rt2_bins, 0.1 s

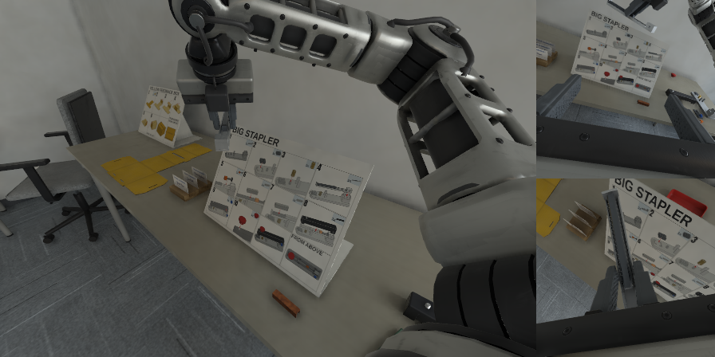R 494 -248 1083, 48 -29 -83, -52 -86 0, 21. L 425 120 1041, 11 -98 -19, -98 -14 17, 110. Base. Camera 111 -56 1207, 67 -53 -52, -62 -78 0

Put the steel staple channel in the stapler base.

0 128 128 128 128 128 128 254 128 128 128 128 128 128 0 128 128 126
